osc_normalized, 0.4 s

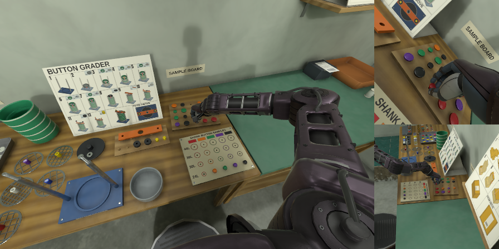R 546 -229 40, 0 0 -100, 99 13 0, 8, tips 13 30 105, 20 52 105, 5 49 105, -8 34 52, -18 33 48. Base. Head -20 51. Camera 123 -29 581, 59 -21 -78, -34 -94 0

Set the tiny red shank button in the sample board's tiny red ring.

[-0.513, 0.133, 0.060, -0.001, -0.005, 0.439, 1.00, 0.000, -0.003, 0.002, 0.000, 0.000, 0.000, 0.000, 0.000, 0.000, 0.001, 0.006, -0.012, -0.003, 0.007, -0.006, 0.000, 0.000, 0.000, 0.000, 0.000]
